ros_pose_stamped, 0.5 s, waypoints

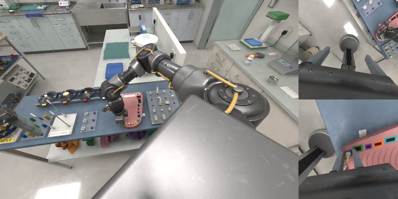R 467 -188 45, 0 0 -100, 79 -62 0, 26. L 371 112 462, 0 0 -100, 0 -100 0, 110. Base. Head -47 52. Camera 102 -55 717, 43 -45 -78, -73 -69 0
right_pose: {position: {x: 0.4669, y: -0.1884, z: 0.0455}, orientation: {x: 0.899, y: 0.439, z: 0.000, w: 0.001}}
right_gripper: {position: 0.0257}
left_pose: {position: {x: 0.3709, y: 0.1124, z: 0.4624}, orientation: {x: 1.000, y: 0.001, z: 0.000, w: 0.000}}
left_gripper: {position: 0.1100}
base: {forward: 0.0000, left: 0.0000, turn_left: 0.000}
head: {pan: -0.813, tilt: 0.901}

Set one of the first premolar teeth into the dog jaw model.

right_pose: {position: {x: 0.4660, y: -0.1910, z: 0.0925}, orientation: {x: 0.903, y: 0.430, z: 0.000, w: 0.001}}
left_pose: {position: {x: 0.3708, y: 0.1123, z: 0.4627}, orientation: {x: 1.000, y: 0.001, z: 0.000, w: 0.000}}
base: {forward: 0.0001, left: 0.0000, turn_left: 0.000}
